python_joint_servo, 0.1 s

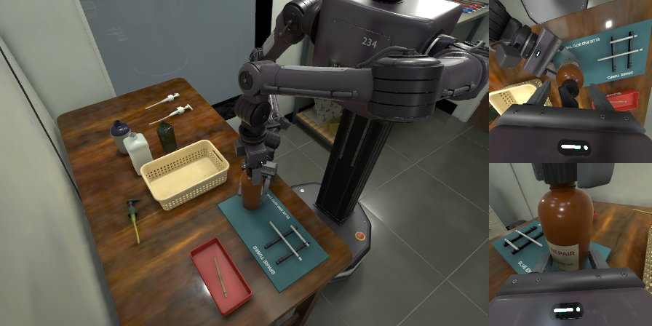R joints -9 43 -52 114 23 -10 -157, 431 -55 52, 82 48 -32, 51 -86 0, 62. L joints 106 1 -109 91 -72 15 153, 429 -55 170, 0 1 -100, 45 89 1, 76. Torso joints 709. Base. Camera 797 342 774, -45 -52 -73, -76 66 -1
right.servo_j([-0.162, 0.747, -0.904, 1.984, 0.397, -0.182, -2.740])
right.gripper.move(0.062)
left.servo_j([1.845, 0.022, -1.898, 1.592, -1.255, 0.260, 2.666])
left.gripper.move(0.076)
torso.move(0.709)
base.move(0.000, 0.000, 0.000)

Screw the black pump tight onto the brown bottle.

right.gripper.move(0.053)
left.servo_j([1.845, 0.020, -1.897, 1.589, -1.256, 0.261, 2.666])
left.gripper.move(0.036)
